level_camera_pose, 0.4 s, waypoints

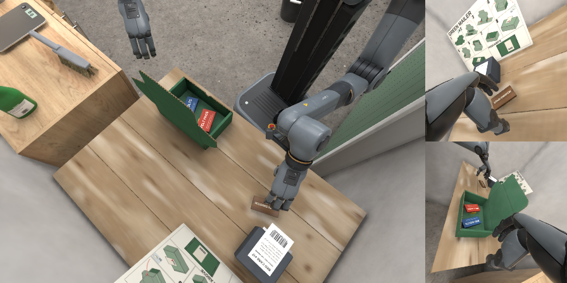R -216 546 520, -7 100 0, 25 1 -97, 40, tips 17 19 123, 26 75 125, 6 75 125, -15 75 121. L 171 672 91, 1 100 1, 31 -1 95, 69, tips 16 -4 124, 27 -89 125, 6 -89 124, -16 -89 121. Base. Camera 754, -2 94 34, 100 2 0
R446637380493600500525501403040t500500500i500500500m500500500r500500500 L543668273501600501531499595069t500500500i500500500m500500500r500500500 B500500500

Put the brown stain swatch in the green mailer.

Rr500501500 L542673271501600500531499595081t500508500i501492500m500492500r499491500
